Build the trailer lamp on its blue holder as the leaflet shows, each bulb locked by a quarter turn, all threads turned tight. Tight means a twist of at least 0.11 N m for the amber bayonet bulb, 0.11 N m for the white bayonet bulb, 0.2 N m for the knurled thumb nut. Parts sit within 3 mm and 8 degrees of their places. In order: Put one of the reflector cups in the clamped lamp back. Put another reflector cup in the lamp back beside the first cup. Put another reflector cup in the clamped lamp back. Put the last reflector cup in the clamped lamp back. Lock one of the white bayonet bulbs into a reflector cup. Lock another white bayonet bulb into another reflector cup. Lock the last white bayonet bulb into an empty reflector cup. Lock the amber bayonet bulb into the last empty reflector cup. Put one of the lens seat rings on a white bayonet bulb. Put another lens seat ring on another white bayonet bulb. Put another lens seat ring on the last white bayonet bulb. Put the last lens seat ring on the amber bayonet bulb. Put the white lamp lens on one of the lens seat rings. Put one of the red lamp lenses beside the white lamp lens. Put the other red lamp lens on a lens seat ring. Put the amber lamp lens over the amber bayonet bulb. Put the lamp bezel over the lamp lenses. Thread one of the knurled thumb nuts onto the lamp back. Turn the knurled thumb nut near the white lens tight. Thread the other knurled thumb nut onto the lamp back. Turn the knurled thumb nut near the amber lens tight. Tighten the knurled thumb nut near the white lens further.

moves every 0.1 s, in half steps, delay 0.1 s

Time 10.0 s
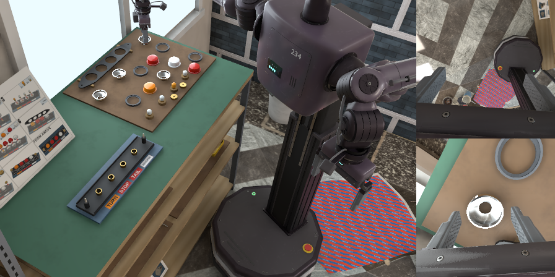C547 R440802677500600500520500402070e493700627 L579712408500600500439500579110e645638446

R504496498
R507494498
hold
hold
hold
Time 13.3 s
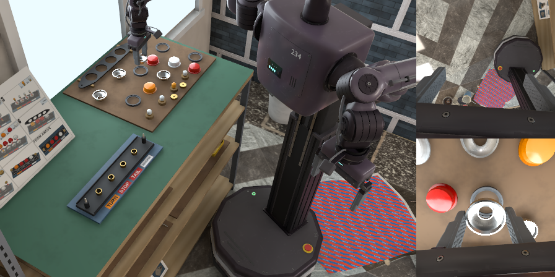C547 R442793623500600500457500409054e508694637 L579712408500600500439500579110e645638446

R507490369497566500500
R505490368497566500500
R508492368500568500500
R507490366500568500500
R508490368500566500500
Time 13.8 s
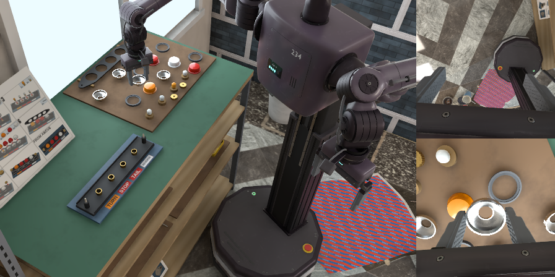C547 R443791586500600500412500453054e496696630 L579712408500600500439500579110e645638446

R507490369499564499500
R507490369499562499500e428494422
R507490369500558500500e431490412
R506490371500556500500e437496403
R507490369500552500500e448502397
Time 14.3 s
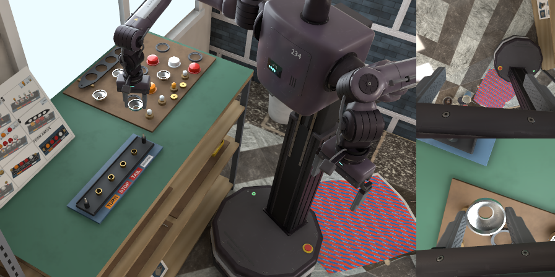C547 R444788549500600500401500511054e478695610 L579712408500600500439500579110e645638446

R508492371500546500500e456500391
R506502382499534501500e461498393
R506516401499522501500e475496402
R504534436e490506430
R501546472
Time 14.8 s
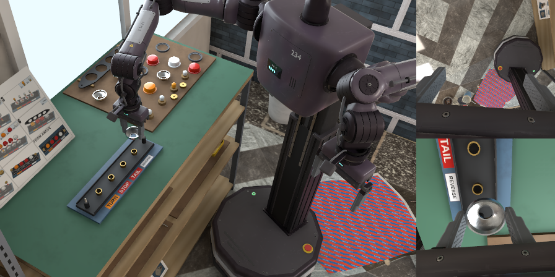C547 R446788518500600500411500545054e466695581 L579712407500600500439500579110e646639446

R501544496
R500532503
R500518503
hold
hold
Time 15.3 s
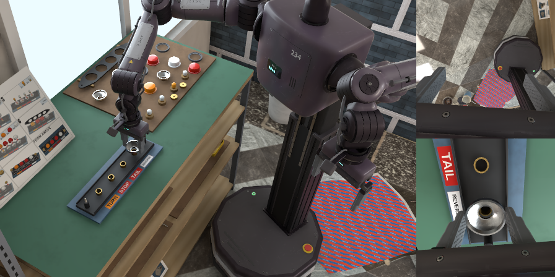C547 R446799511500600500412500547054e466699575 L579712408500600500439500579110e646639446

hold
hold
hold
R502498504
R500498506
hold
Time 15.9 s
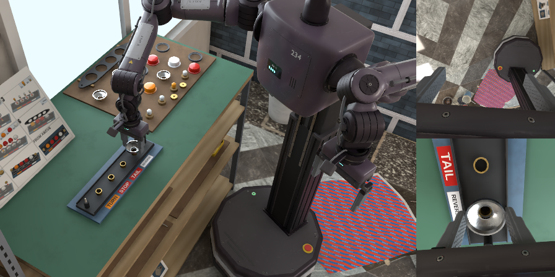C547 R446799511500600500412500547054e466699576 L579712407500600500439500579110e646639446

hold
hold
R503500500
hold
R504504501
R504508501
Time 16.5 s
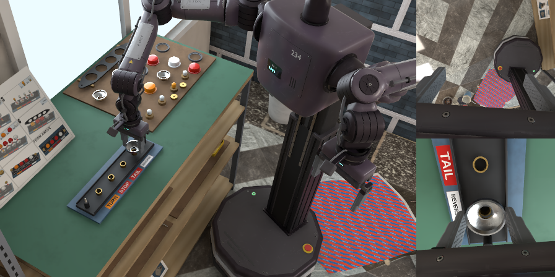C547 R446799511500600500412500547054e466699576 L579712407500600500439500579110e646639446

R501510501
R501498501
hold
hold
hold
